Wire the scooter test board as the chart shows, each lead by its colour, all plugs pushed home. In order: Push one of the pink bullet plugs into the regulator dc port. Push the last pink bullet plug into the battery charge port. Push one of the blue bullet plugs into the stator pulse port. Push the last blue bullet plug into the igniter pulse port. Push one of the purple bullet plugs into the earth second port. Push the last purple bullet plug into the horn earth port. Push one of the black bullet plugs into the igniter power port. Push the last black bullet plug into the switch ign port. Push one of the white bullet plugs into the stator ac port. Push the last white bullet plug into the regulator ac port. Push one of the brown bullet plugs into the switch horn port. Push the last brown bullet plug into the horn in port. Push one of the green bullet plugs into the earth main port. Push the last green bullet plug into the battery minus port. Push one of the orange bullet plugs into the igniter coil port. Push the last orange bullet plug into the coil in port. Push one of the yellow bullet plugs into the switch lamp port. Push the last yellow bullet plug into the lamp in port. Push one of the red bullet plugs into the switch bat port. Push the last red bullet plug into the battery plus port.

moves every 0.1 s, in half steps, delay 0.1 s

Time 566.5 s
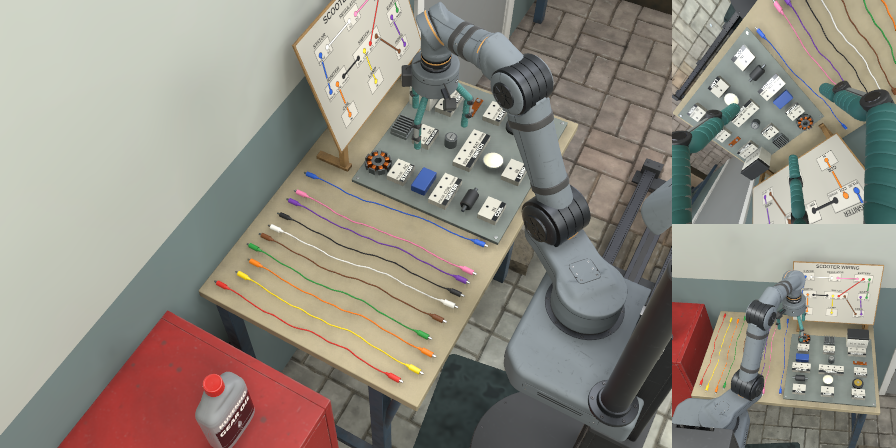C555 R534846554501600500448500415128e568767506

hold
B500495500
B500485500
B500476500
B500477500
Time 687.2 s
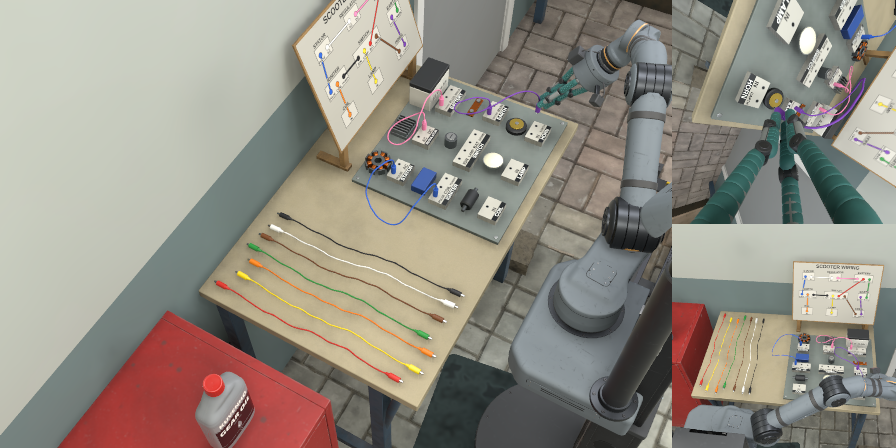C555 R611885604441580514438466430009e643808540

R500532503
R500514500
hold
hold
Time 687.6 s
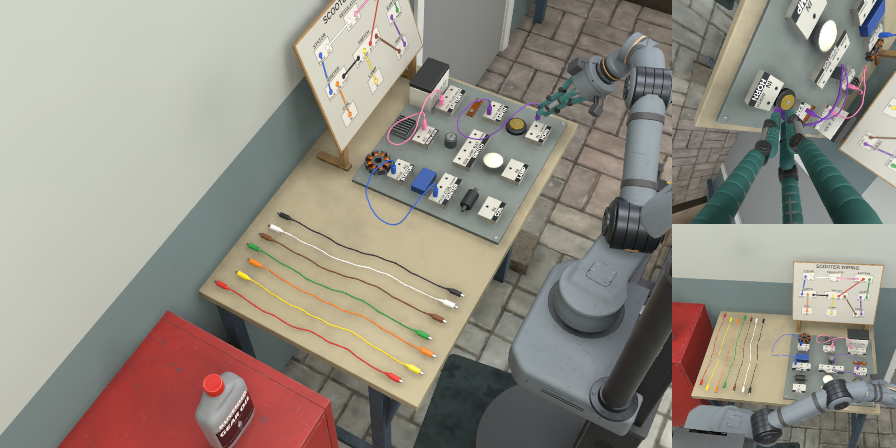C555 R612894606441579516438469428009e644812542

hold
hold
R500510500500500503500
R502520501
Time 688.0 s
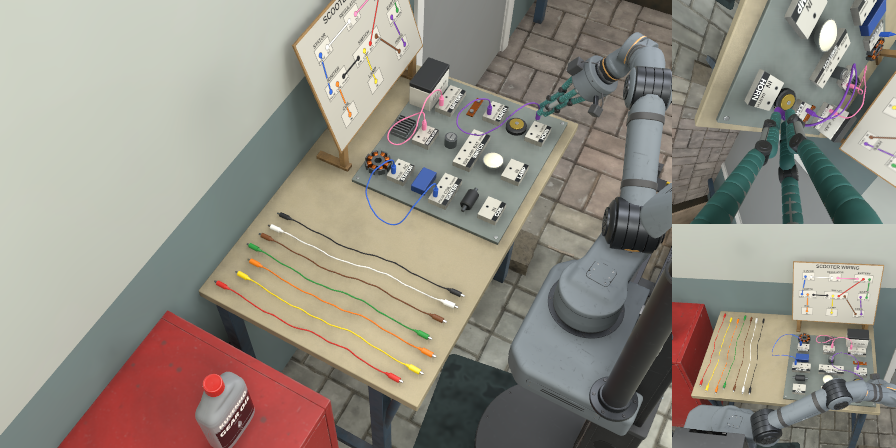C555 R612894606442580516438469428009e644811542

R503522500500500503500
R500518500
R500514500
R500510500500500500495
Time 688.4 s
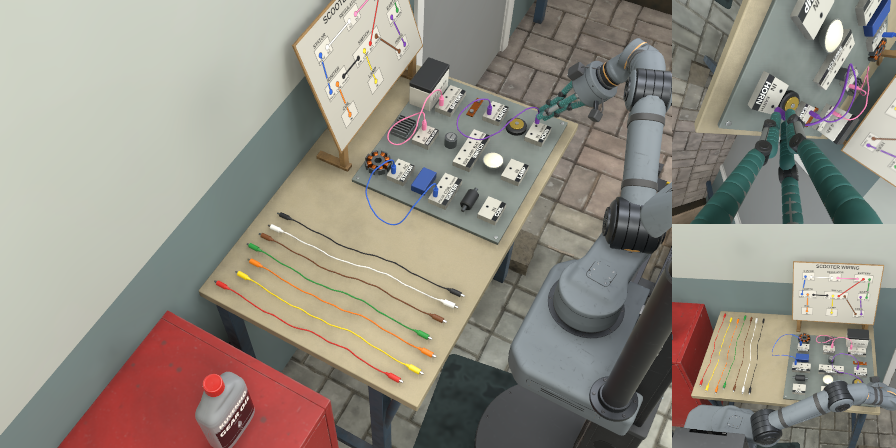C555 R612899606440578516439468428009e645814543

R500512500500500500495
R500514500500502500495
R503520500
R503524500
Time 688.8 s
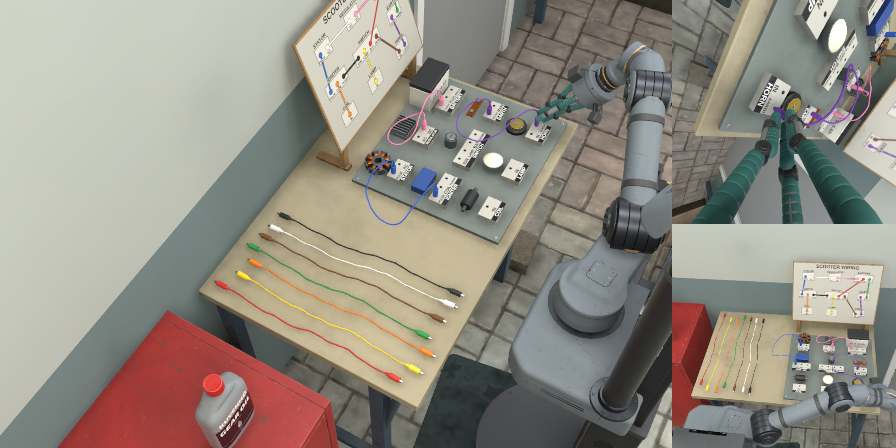C555 R612900607440578517439468428009e645816543

R503526500
R503526500
hold
hold
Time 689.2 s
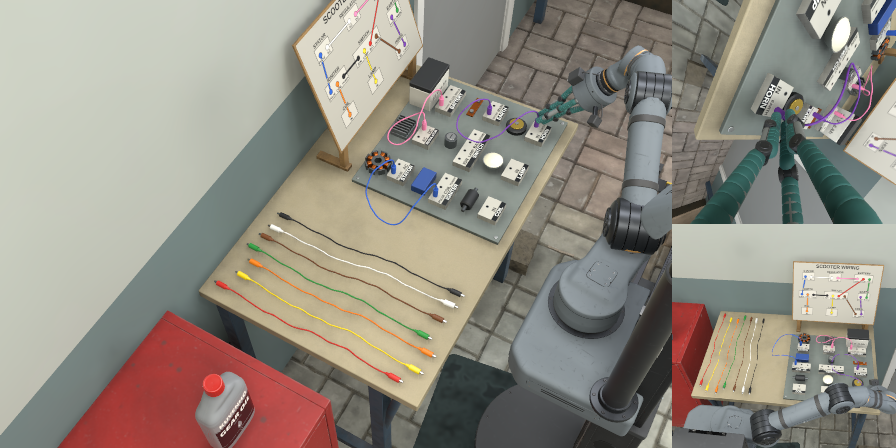C555 R613902607439577517439467428008e646817544

R501510498
R500502500
R500500500
hold
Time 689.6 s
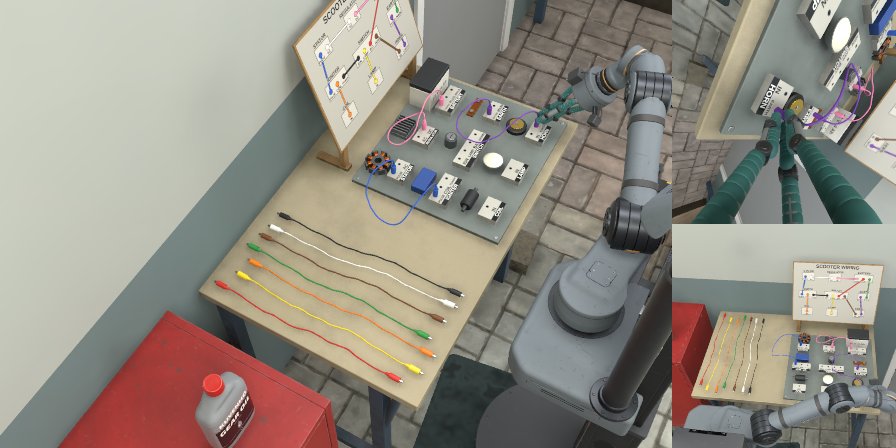C555 R612902607439578517438468428008e645816544

hold
R500500500500498500510
hold
hold
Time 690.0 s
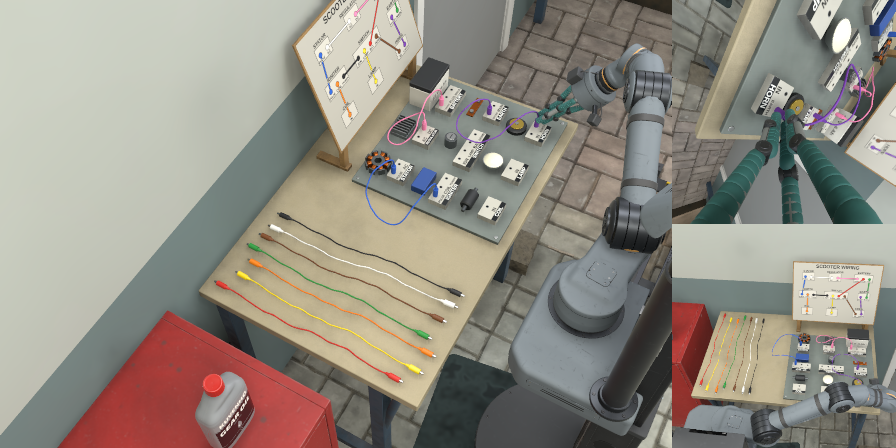C555 R613902607440578516439468428010e645816544

hold
hold
hold
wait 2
R510490498
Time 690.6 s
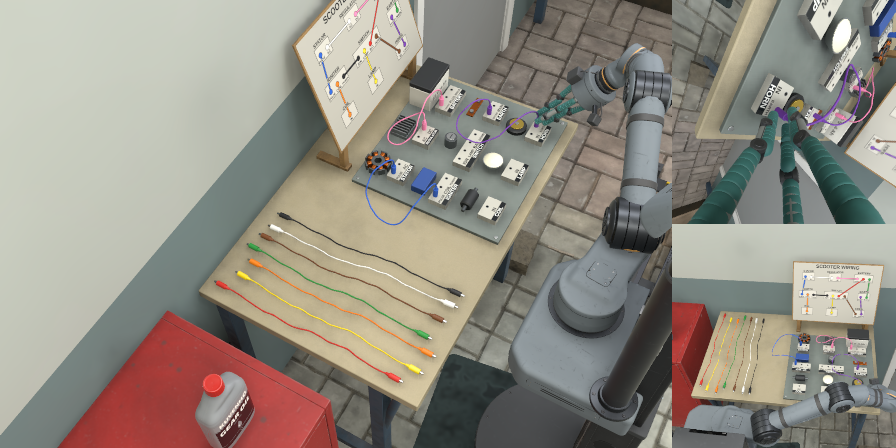C555 R612902607440578516439468428018e645816544

R518474494
R522444489e504458485
R514418486503498500505e496442479
R491398482507492498500
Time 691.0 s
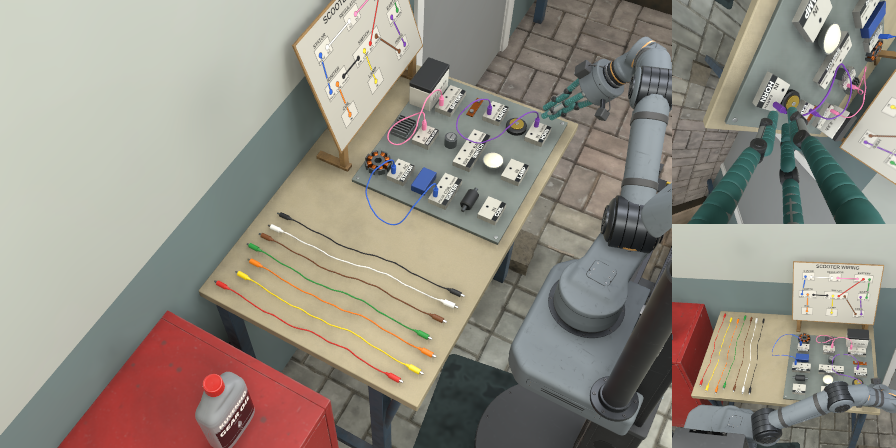C555 R616893605440578517439468428018e646812542

R465390480511486496500
R433406469518478494500
R406434460523470493500
R393462458530464491500
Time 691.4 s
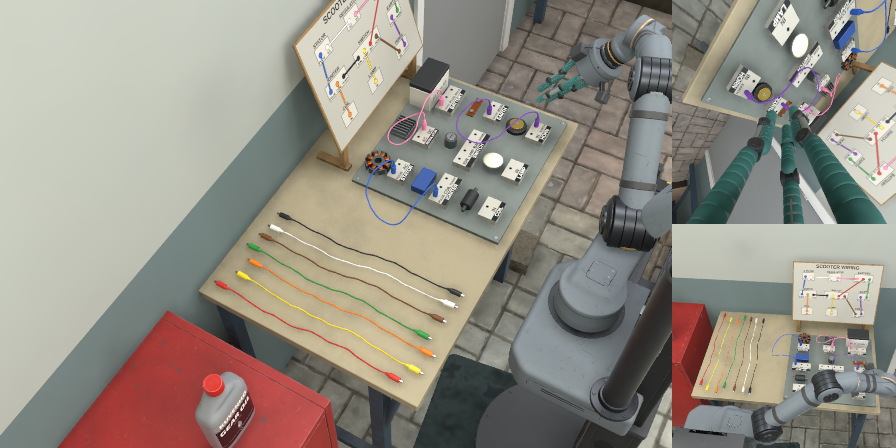C555 R609874601441578518445477420023e641796533

R391480456534460489500
R394490456536456488500
R395494454536454488500
R394498456537456489500
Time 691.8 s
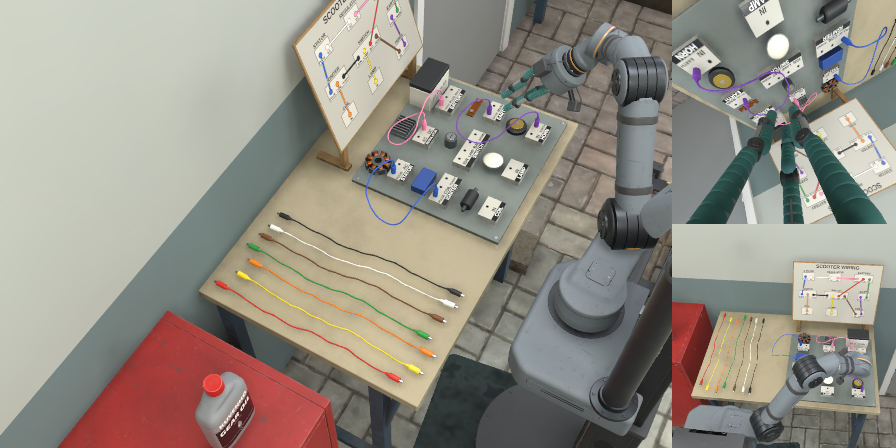C555 R583868590442578521475508403023e629785522

R394498456538456487500
R394498456540456486500
R394498456538456487500
R394498456537456486500
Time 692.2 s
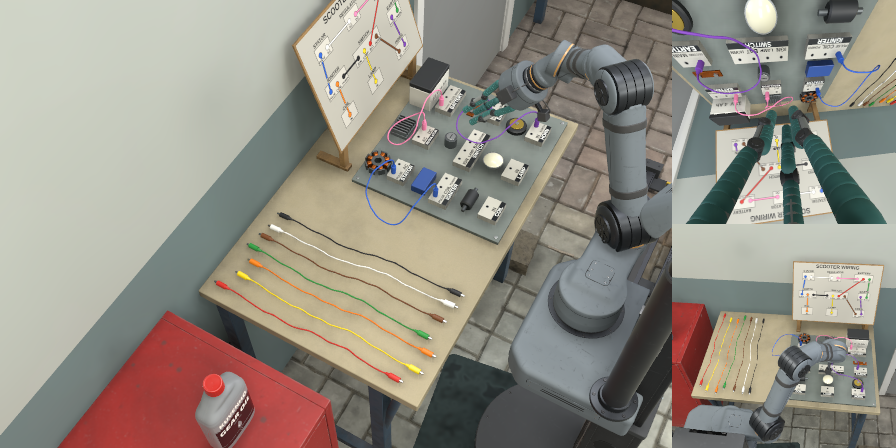C555 R559868581442577525510537408023e618781515

R394496456538456484500
R393496455540456486500
R394498453538456484500
R394496453538456484500
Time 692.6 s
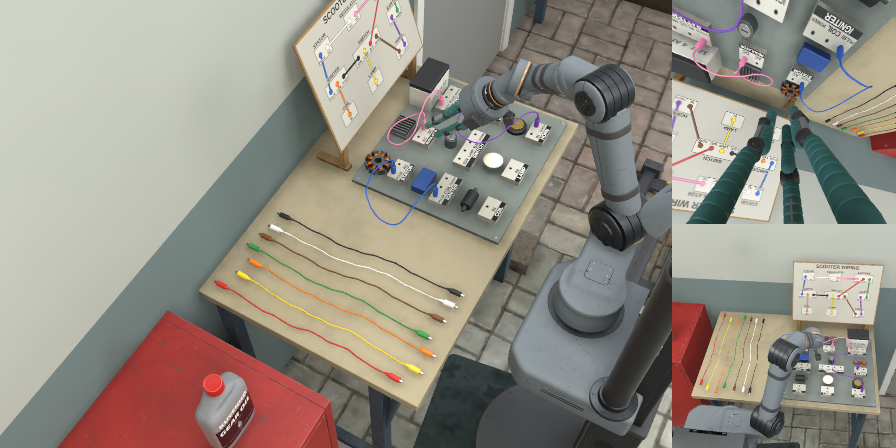C555 R535867571442576528544558432023e608779509

R393496455540456486500
R394498453540458486500
R392502452541458484500
R394510453541458484500
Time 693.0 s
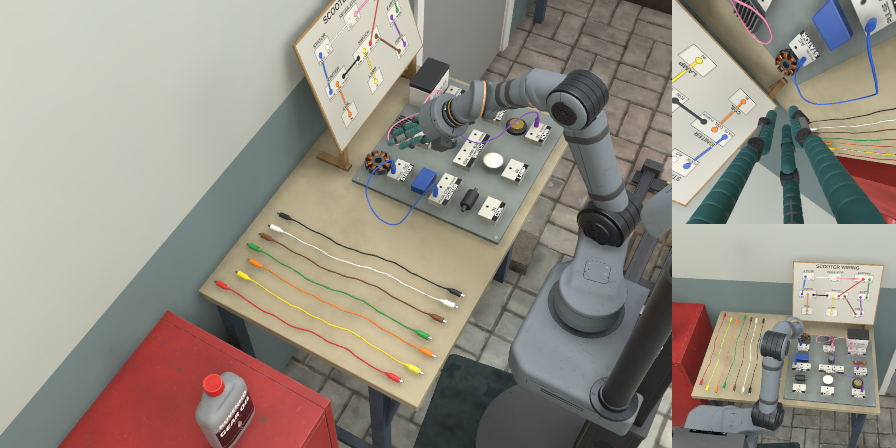C555 R512867561441575531569566470023e595779506

R394518453541458484500
R398528454543458485500
R401538454543460488500
R407554456543462491500
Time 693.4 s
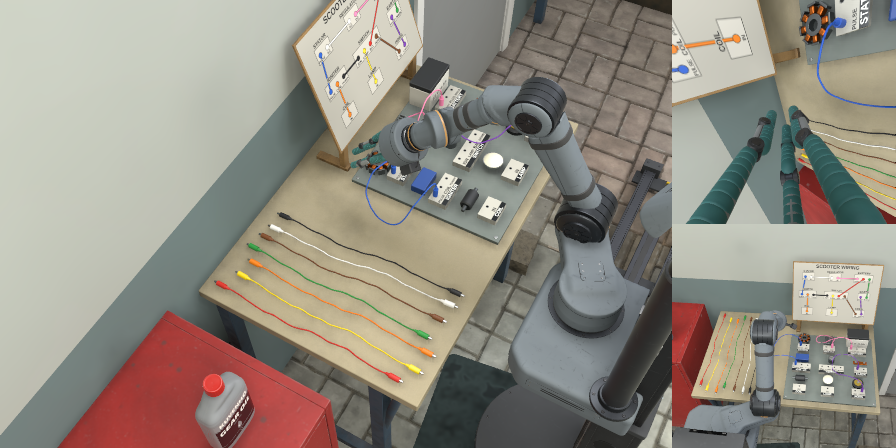C555 R491870552440572534578561510023e577781504

R411566457542464495500
R415578459538470497500
R418586462532476498500
R423590469524484499500
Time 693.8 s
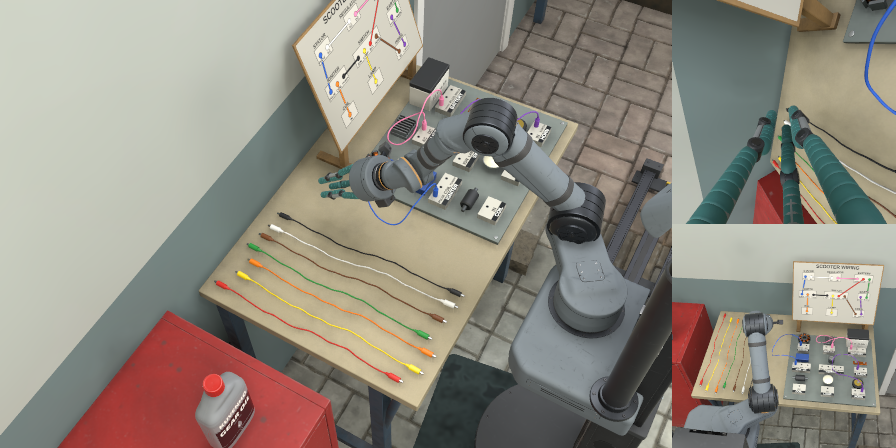C555 R469887541433563538572546551023e555791502

R434586477516492500500
R452568490509496502500
R470550499
R486534504
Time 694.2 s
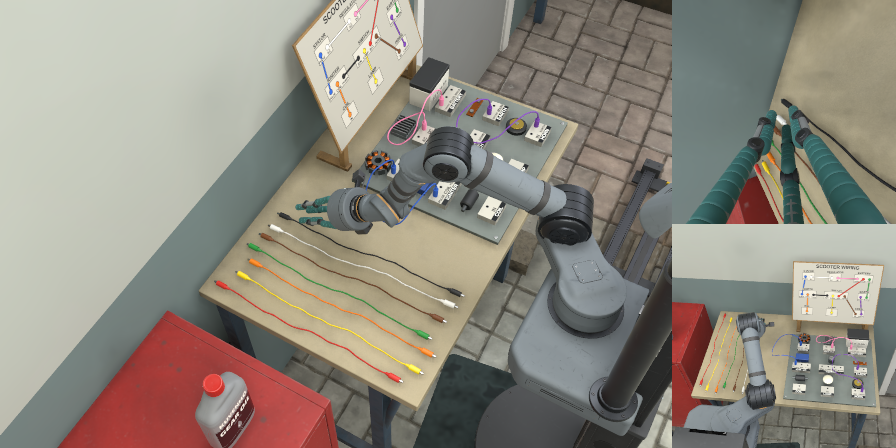C555 R455903536430559540568540561023e537808500

R494522508
R498512506
hold
hold
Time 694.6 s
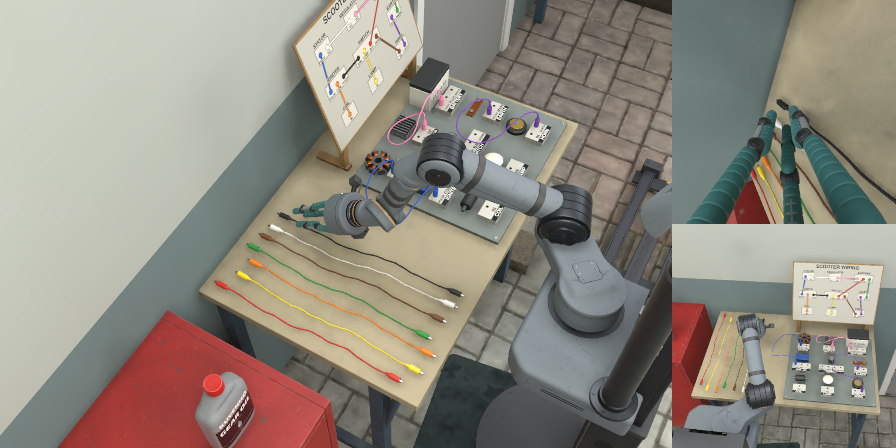C555 R453907537430559540568540561023e533813500

hold
R491502508
R479506516
R474514520
R475518518
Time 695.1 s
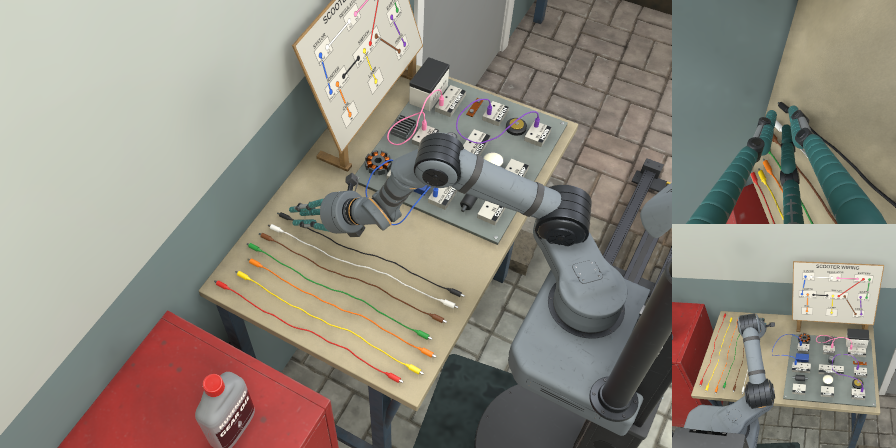C555 R450908539430559540568540561023e532814501

R483516512
R491512505
R497508503
R500506500500500500497
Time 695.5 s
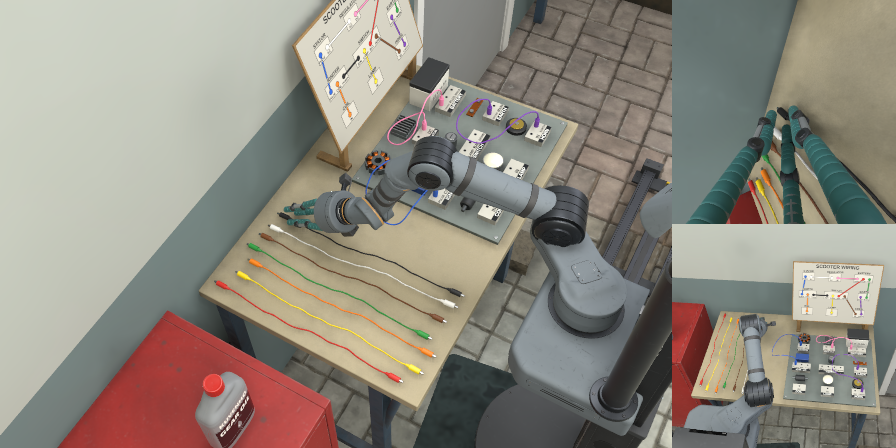C555 R447912542430559540569540561023e529818503

R500506500
R500506500
R500504500
hold
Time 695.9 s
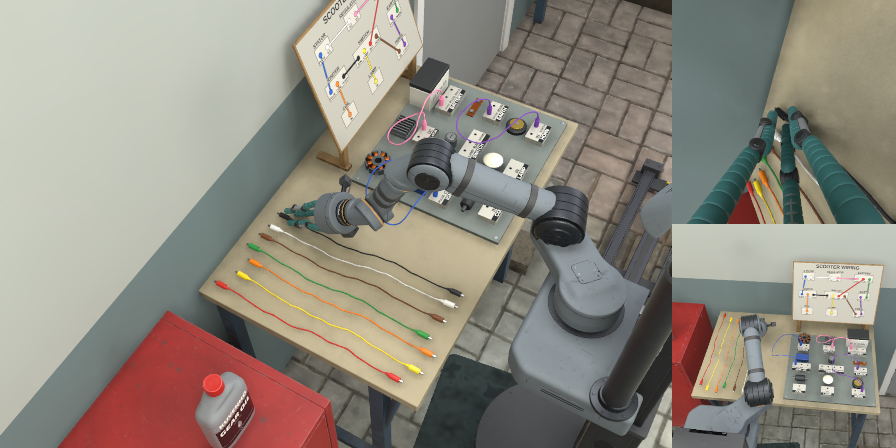C555 R447913542430559540569540561020e529819503

hold
R500502500498500499490
R500502500498500499490
R500502500500500500488
hold
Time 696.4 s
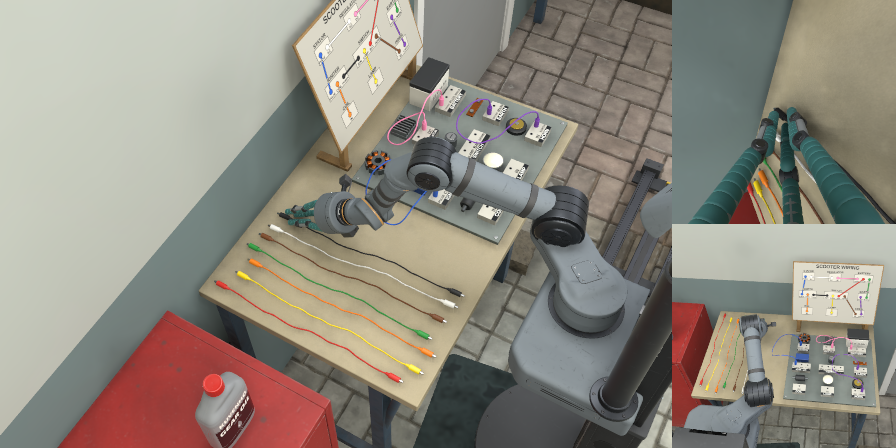C555 R447913542430559540569541560013e529819503

hold
hold
R500500500
hold
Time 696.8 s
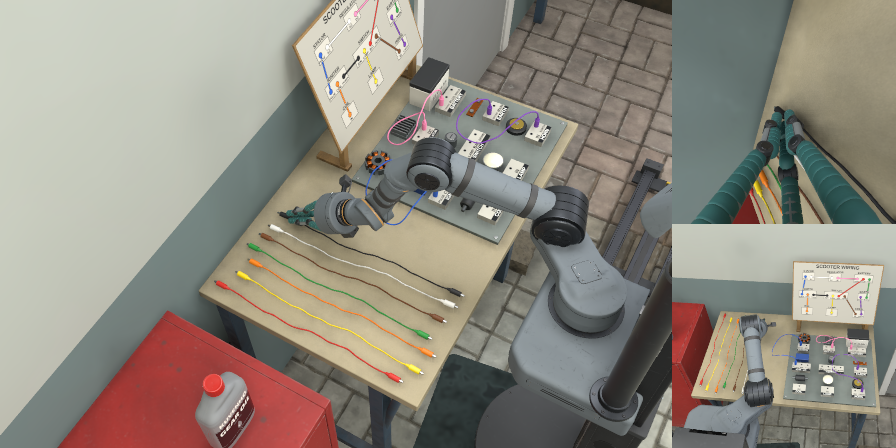C555 R447913542430559540569541560007e529820503

hold
R500500500500498500513
hold
R497502500
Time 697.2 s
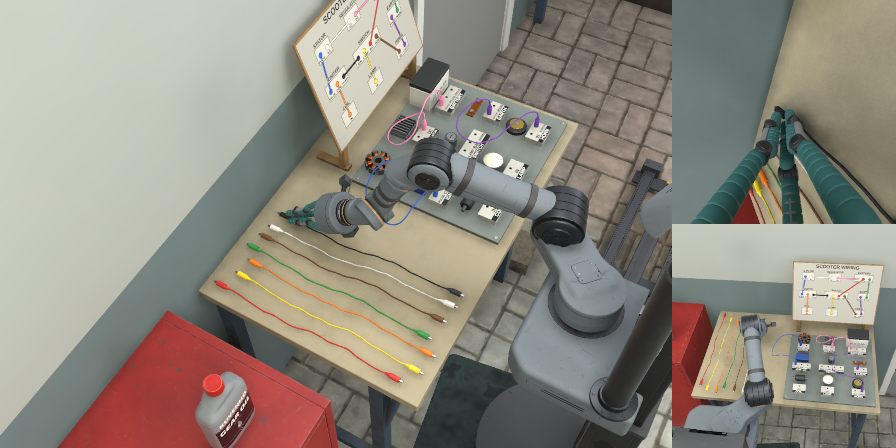C555 R447913542430559540568541561011e529820503

R493504502
R495504503500500500489
hold
hold
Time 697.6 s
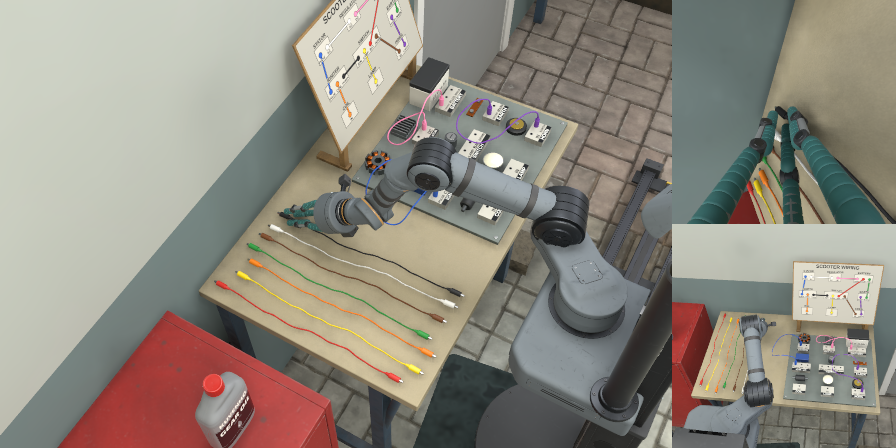C555 R447913542430559539568541561017e529820504

hold
R500500500
hold
R500500500
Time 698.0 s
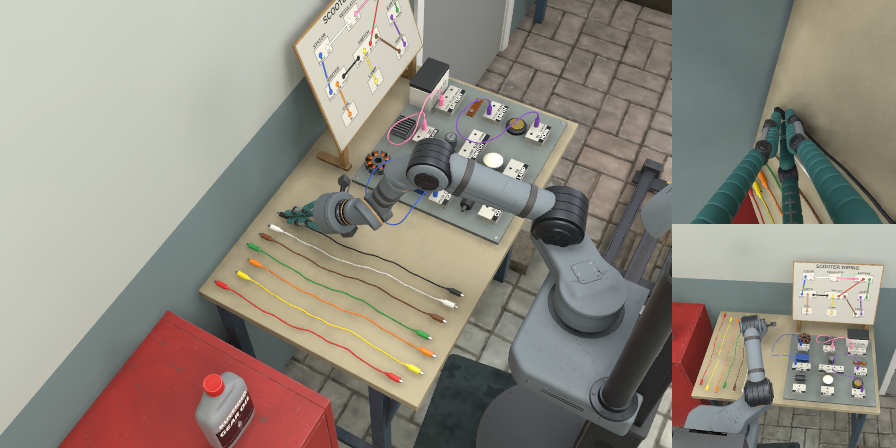C555 R446914542429559539568541561009e529820504

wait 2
R500486500
R504466501500502500500e514474496
R519440505496504502500e534450499
R537418509489508501500e550426502
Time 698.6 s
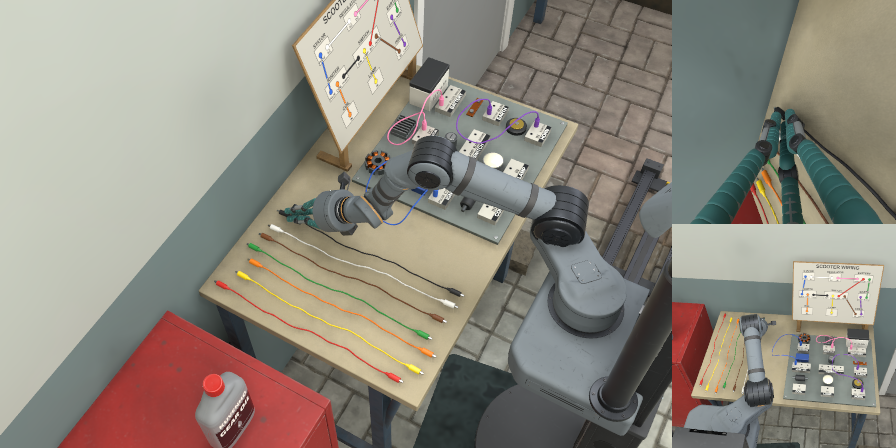C555 R447910542430559540568541561009e530818503

R556406517475518503500e567410506
R567406518462528506500e582412507
R573416521452536508500e583420508
R573426521447542511500
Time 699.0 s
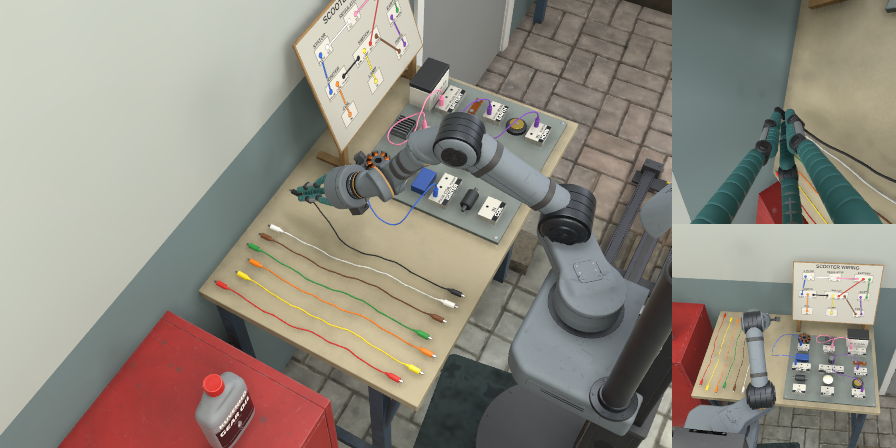C555 R456893545432562539573549547009e544800504

R574436523444544512500
R576442523442544512500
R585450522440544514500
R591458524440544514500
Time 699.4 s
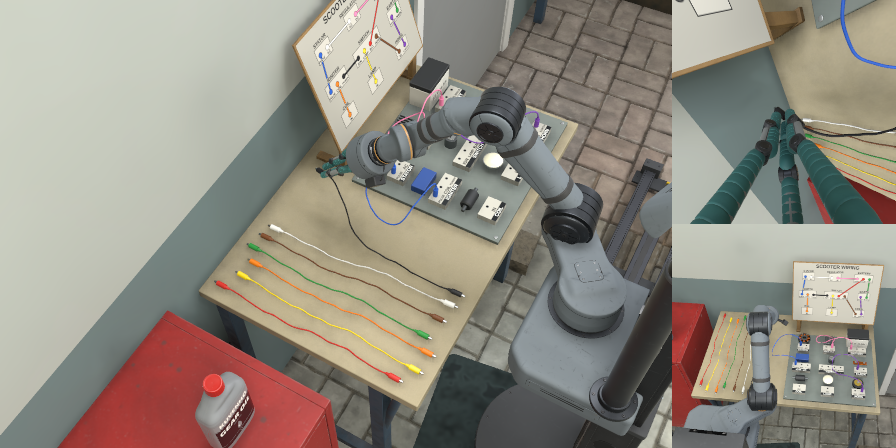C555 R474876549438572531574566494009e561786506

R594468524442544512500
R594476524443546510500
R596484524443546508500
R599492523441544506500
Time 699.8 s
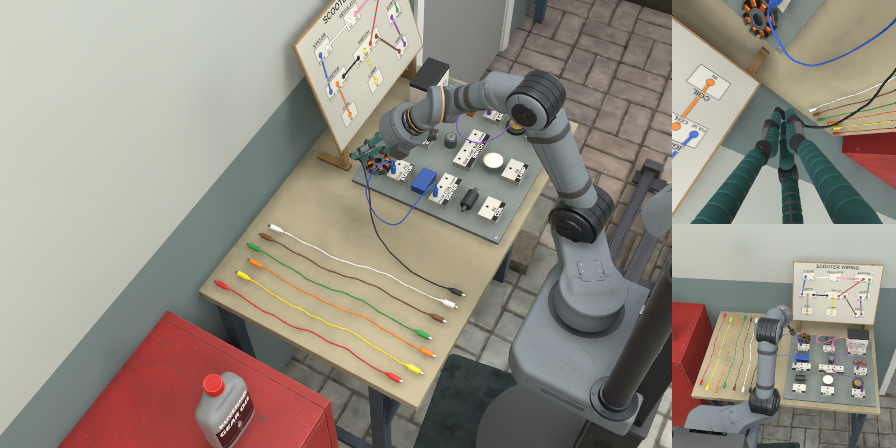C555 R494868554439577520557559443009e578780509

R601500525442544505500
R601504525442546502500
R598510522440546501500
R598516522442544499500
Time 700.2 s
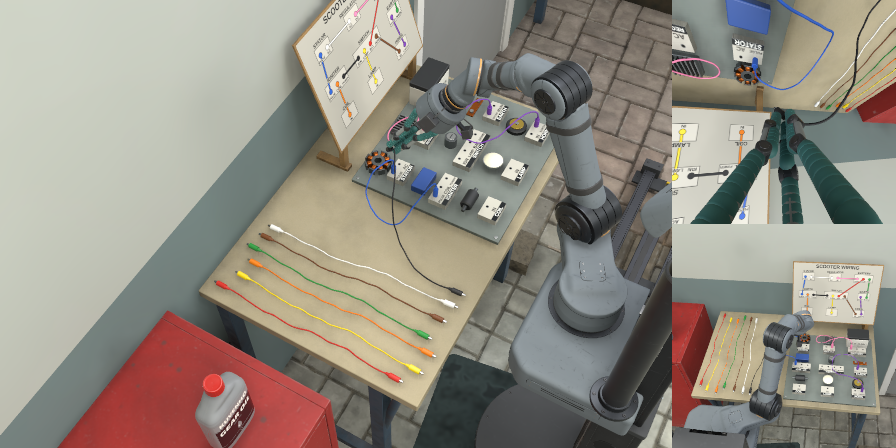C555 R516867559440580506529529409009e590779513

R601524522444544496500
R599536521447542493500
R589564520454536494500
R574588516464528494500
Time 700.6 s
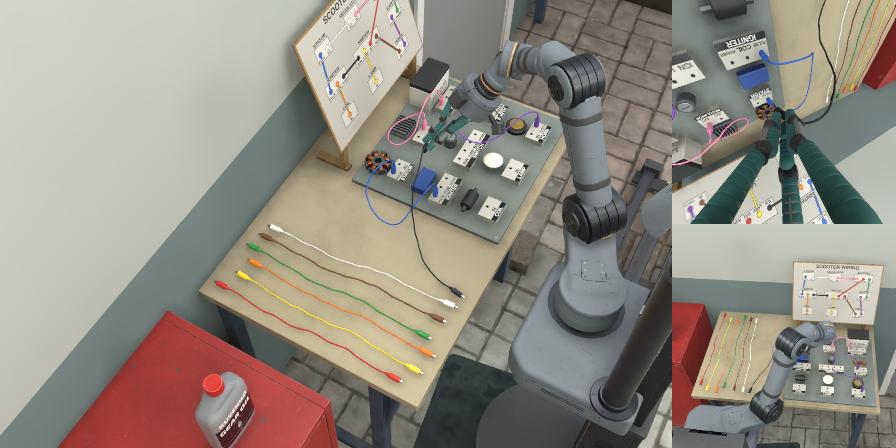C555 R537872564442581492496487401009e598782522

R548586510478516495500
R523570506491506495500
R509550502
R503532500501502498500
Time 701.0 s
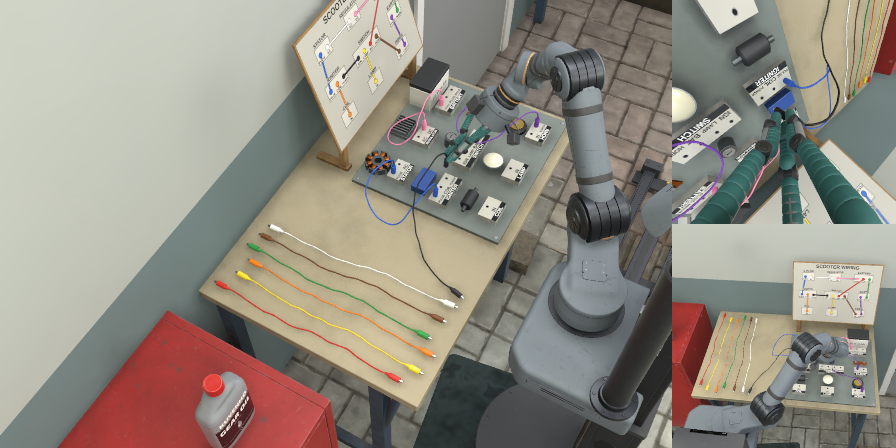C555 R549890566443580484482469406009e602791535

R501514498
hold
R500500500
hold
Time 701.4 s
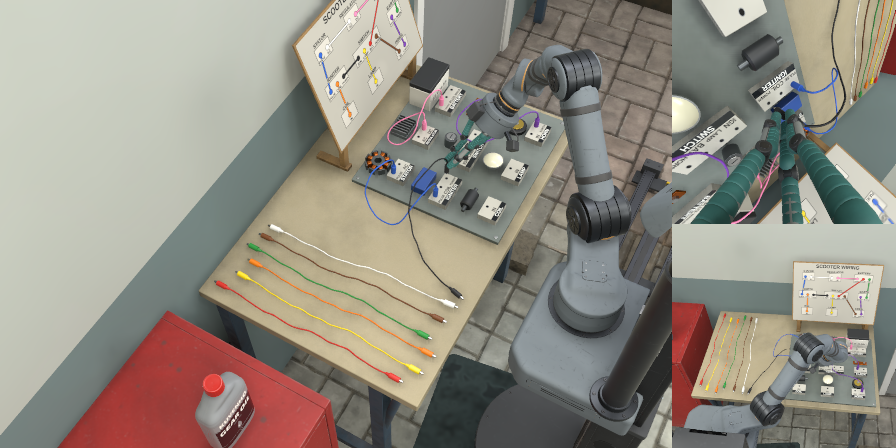C555 R549894566443581485481470407009e601793536

hold
hold
hold
R500508500
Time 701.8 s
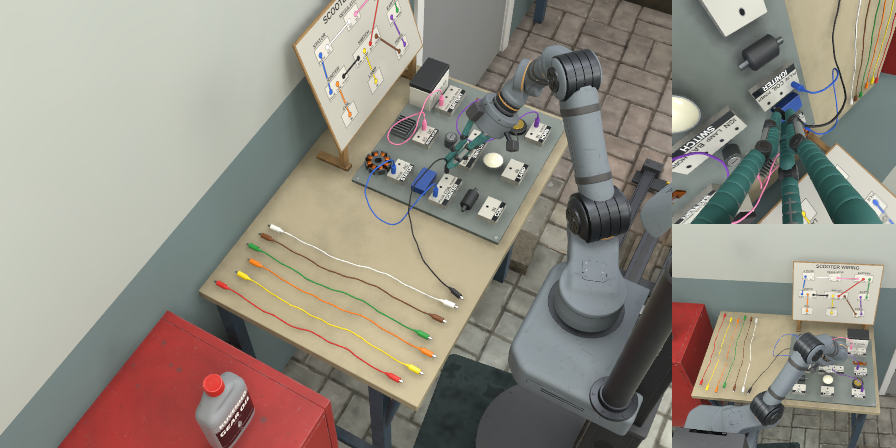C555 R549894566443581485481470406009e601793536

R502518501
R502520501
R499516502
R500512500
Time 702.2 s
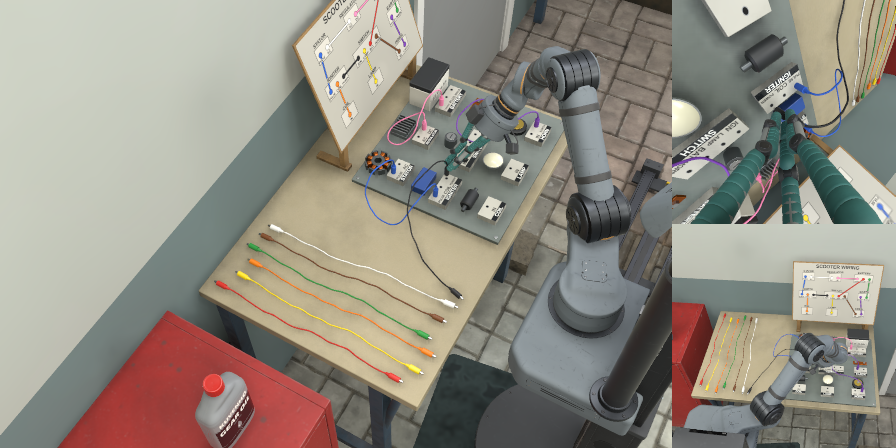C555 R549897566443581485482470406009e601795538

R500510500500500500495
R500512500500500500495
R500514500500500500495
R502518501
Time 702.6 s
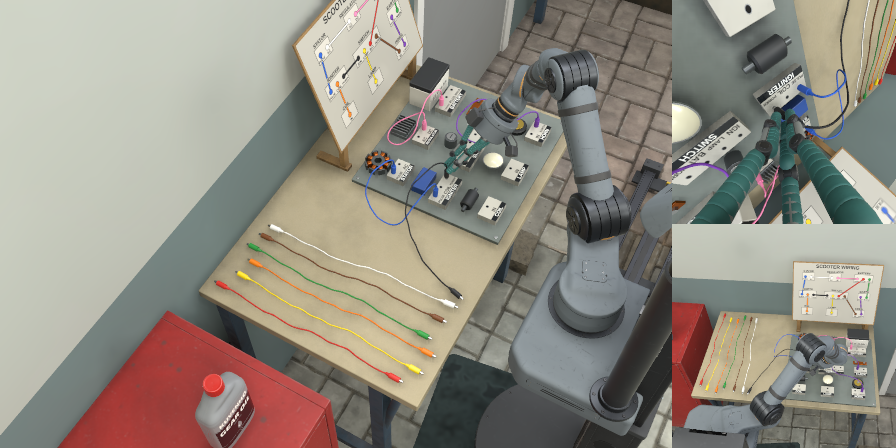C555 R549899566443581485482470407009e601796539

R503522500
R504524501
R502522501
hold
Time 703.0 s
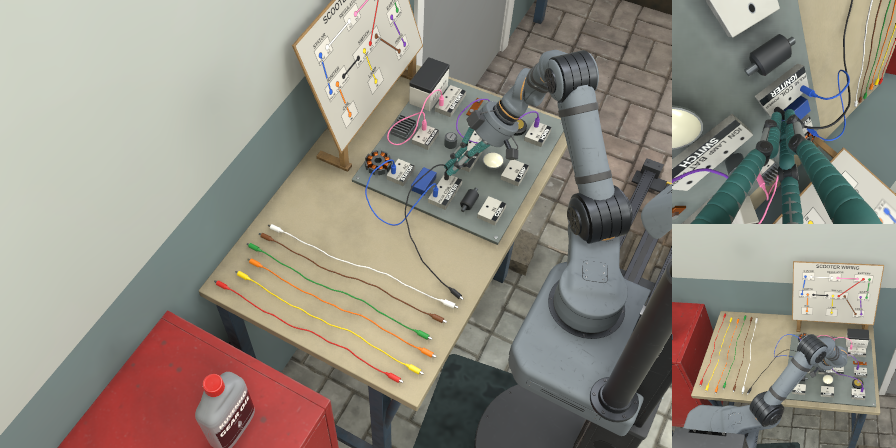C555 R549901566441580485482469407007e601798540

hold
R500510500
R500502500
hold
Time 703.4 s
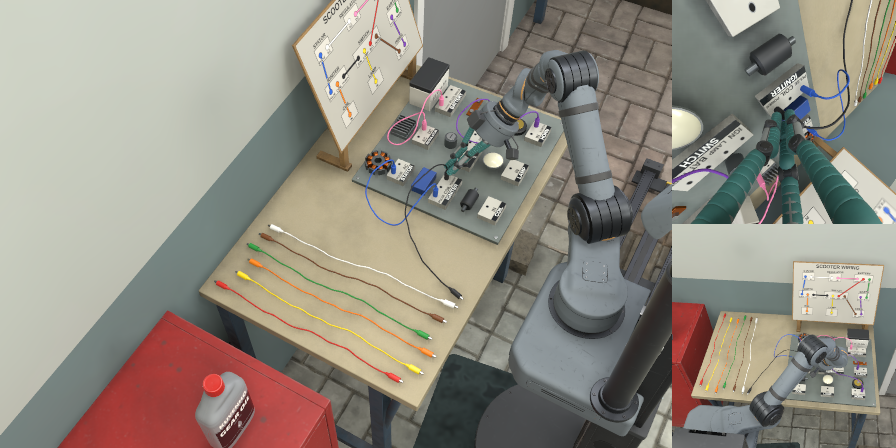C555 R549901566441580485482469407007e601798540

hold
R500500500500500500500
hold
hold
hold
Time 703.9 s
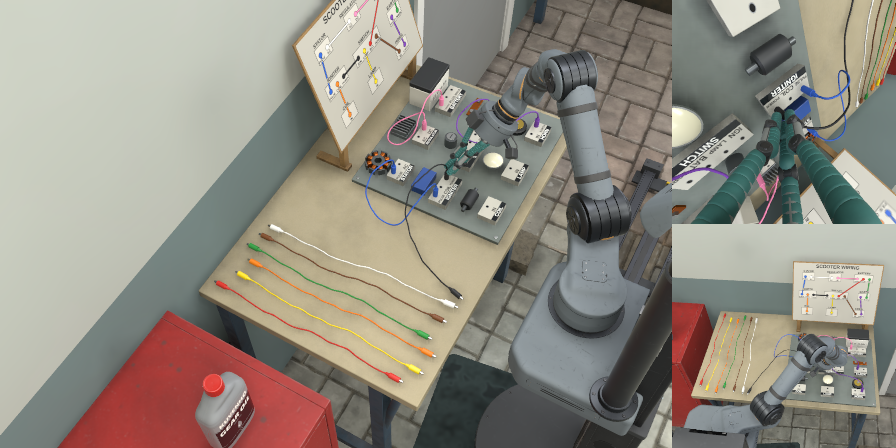C555 R549901566442580485482469407007e601797540

R500500500500500500511
hold
hold
hold
hold
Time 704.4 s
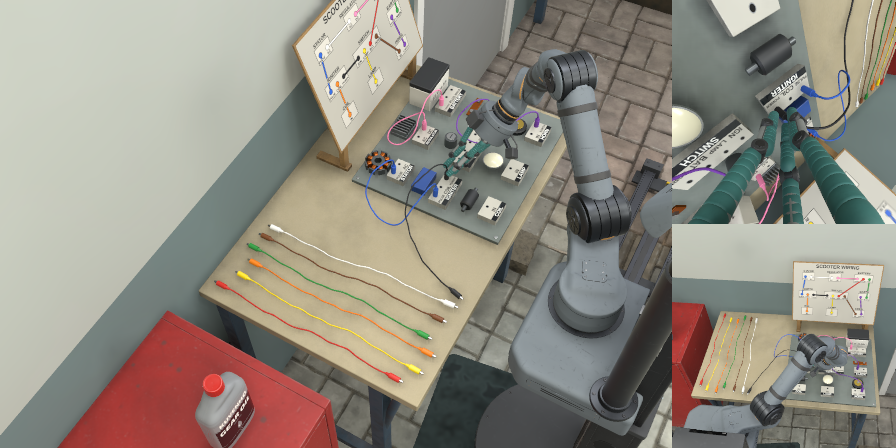C555 R549901566442580485482469407017e601797540

hold
R509490502
R516474503
R523444500500500497500
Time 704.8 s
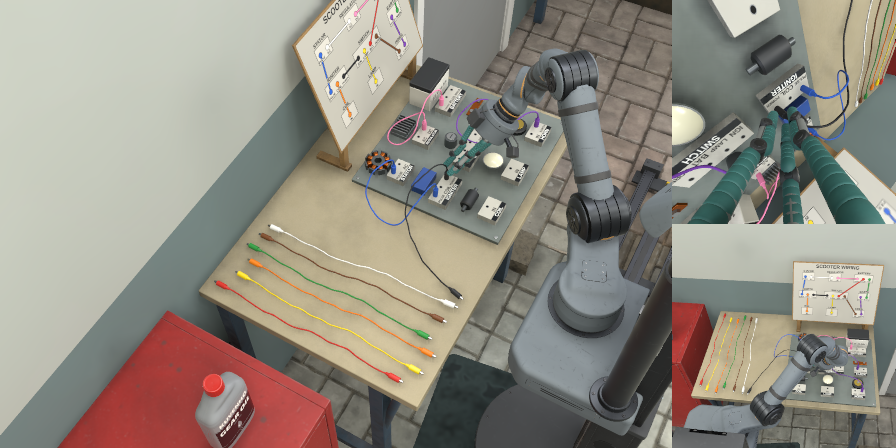C555 R550900567442580485482469407019e601797540

R523418493495502493505
R512400479486506486500
R498394465474510474500
R486412450468514464500
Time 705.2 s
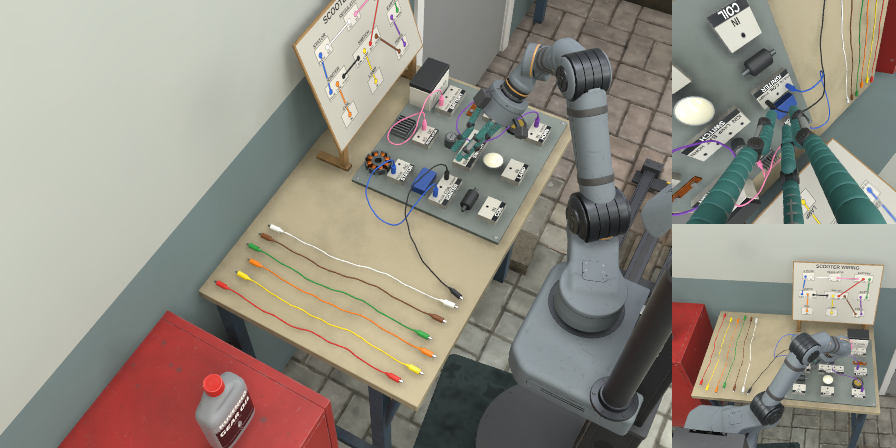C555 R554881564448583482476465410024e604788531

R481436438466516460500
R478460426465518457500
R476474419468520454500
R474488415472520452500
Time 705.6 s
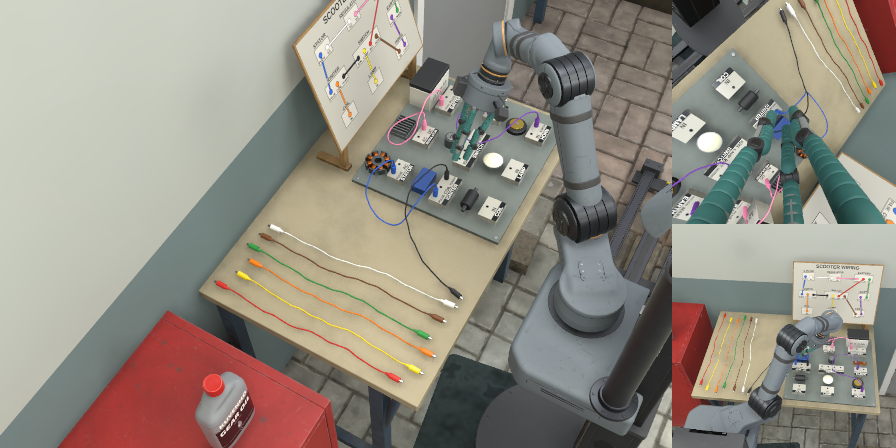C555 R550868550471590466451456424023e594783523

R475498413475520449500
R474510415477520448500
R474520417480518448500
R474532420483518448500
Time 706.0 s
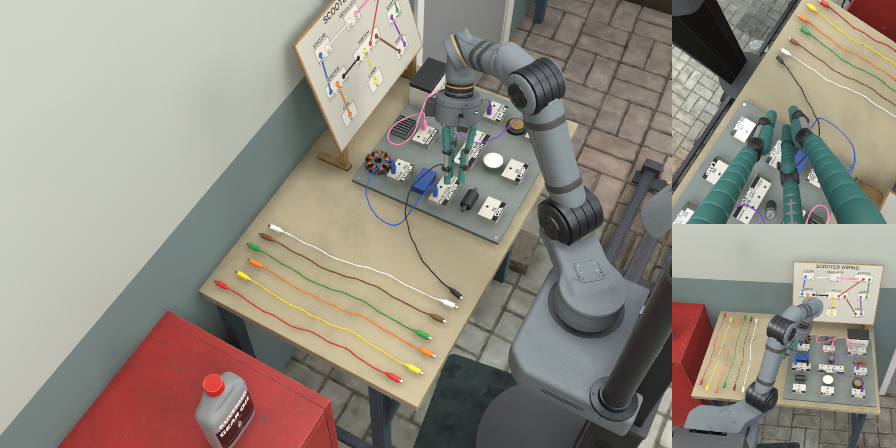C555 R545868531498588453426468441024e579783520

R476540424487518446500
R477548430491516444500
R477556436494516444500
R480562442495514445500
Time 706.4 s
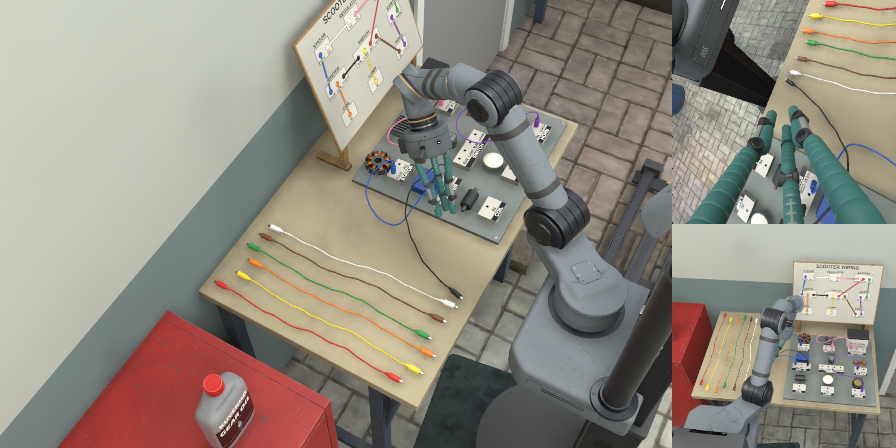C555 R539878515527578444411498454024e559790520

R481568444499512448500
R482578439502510453500
R486586437504508460500
R493578448504504475500
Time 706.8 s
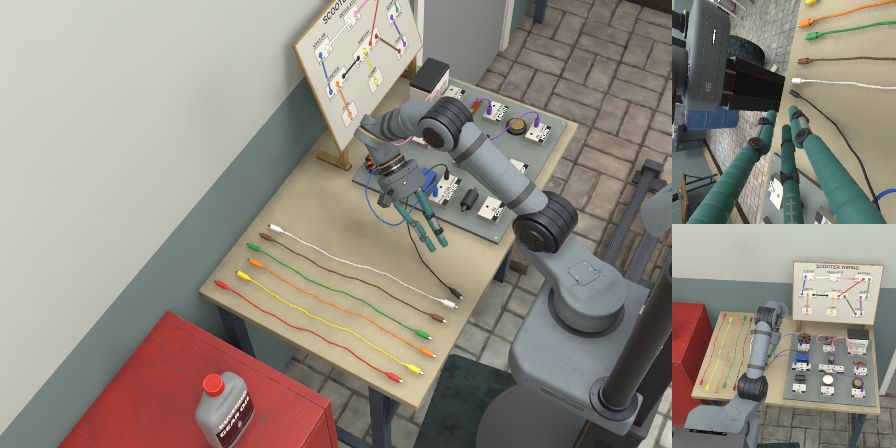C555 R535894502550562440414533462024e537808520

R500564462503502490500
R506542477
R504526488
R503512497
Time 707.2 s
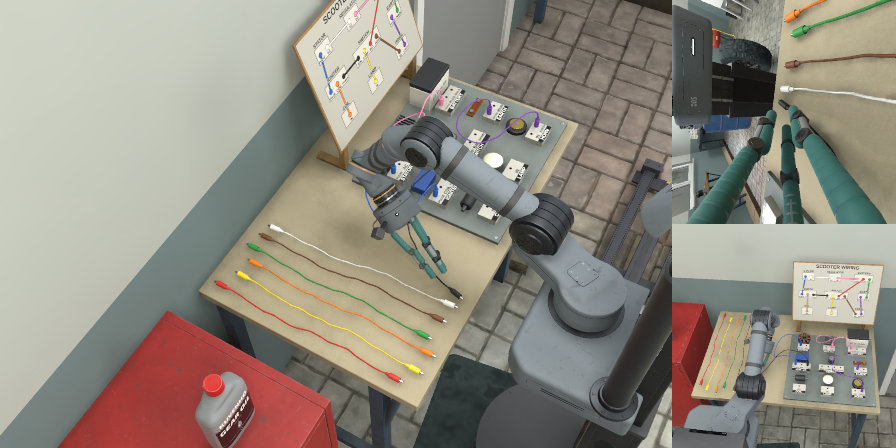C555 R536906495555558440417541463024e527819517

R500504500
hold
hold
R512504489
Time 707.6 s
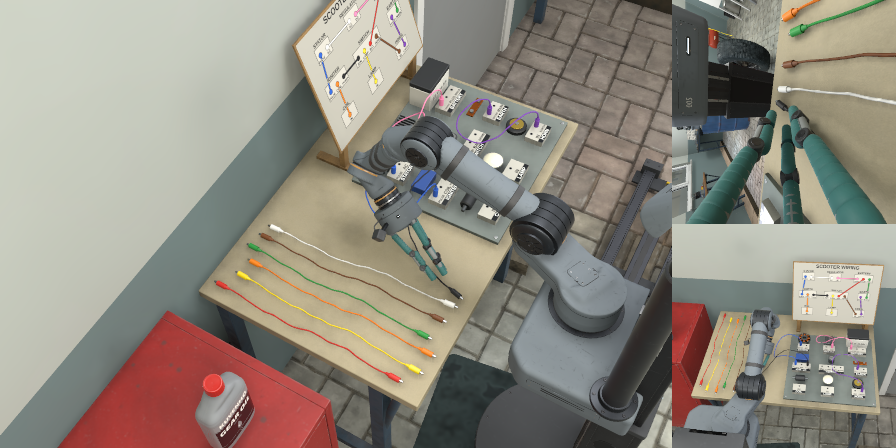C555 R536907494554559440416541464024e527819517

R522510479e508494496
R526514474500502500500e510496498
R526518474e507500498
R518518481
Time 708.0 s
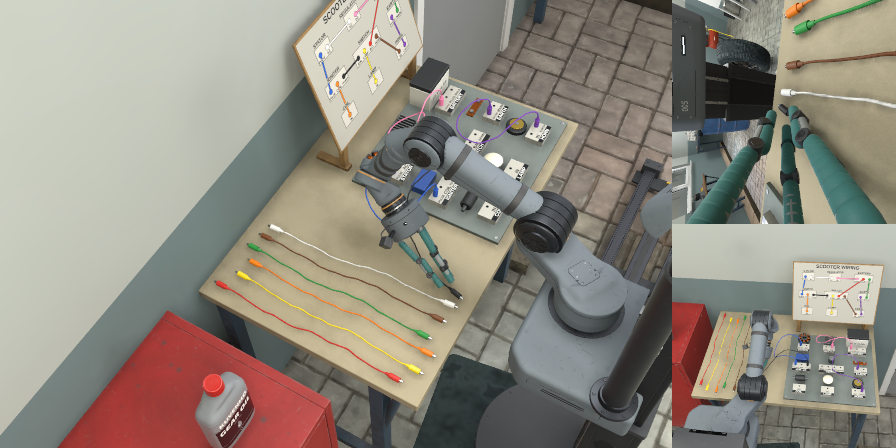C555 R540909490554559440416541464024e529818517

R508514491
R503510497
R500508500500500500497
R500506500
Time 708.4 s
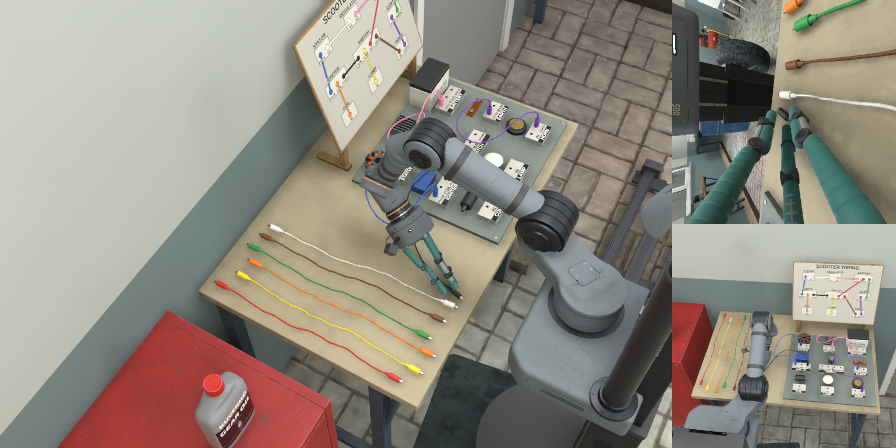C555 R542913488554559440416541464023e529819516

R500508500
hold
R498508499499500502490
R498508499499500502490
